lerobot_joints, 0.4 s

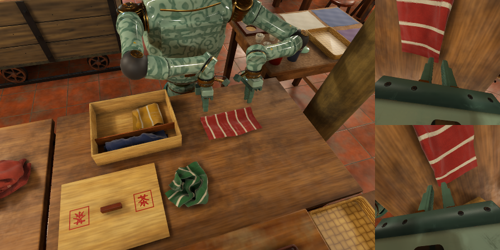R joints 103 11 -108 117 100 -93 59, 393 -1 67, 22 -1 -98, 96 -20 22, 19. L joints 68 55 -70 136 98 -114 22, 400 208 72, 22 -1 -98, -98 1 -22, 19. Torso joints 269. Base. Camera 1003 -285 813, -57 19 -80, 28 96 3
{"right_j1.pos": 103.4, "right_j2.pos": 10.6, "right_j3.pos": -107.6, "right_j4.pos": 116.8, "right_j5.pos": 100.3, "right_j6.pos": -93.0, "right_j7.pos": 58.9, "right_grip.pos": 17, "left_j1.pos": 67.8, "left_j2.pos": 55.3, "left_j3.pos": -70.2, "left_j4.pos": 135.9, "left_j5.pos": 97.6, "left_j6.pos": -114.5, "left_j7.pos": 22.4, "left_grip.pos": 17, "t1.pos": 268.9, "forward.pos": 0.0, "left.pos": 0.0, "turn_left.pos": 0.0}

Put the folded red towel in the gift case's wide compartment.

{"right_j1.pos": 104.5, "right_j2.pos": 10.6, "right_j3.pos": -107.9, "right_j4.pos": 112.9, "right_j5.pos": 104.1, "right_j6.pos": -91.6, "right_j7.pos": 68.6, "right_grip.pos": 20, "left_j1.pos": 71.0, "left_j2.pos": 56.0, "left_j3.pos": -68.8, "left_j4.pos": 132.0, "left_j5.pos": 104.4, "left_j6.pos": -115.1, "left_j7.pos": 18.8, "left_grip.pos": 21, "t1.pos": 268.8, "forward.pos": 0.0, "left.pos": 0.0, "turn_left.pos": 0.0}
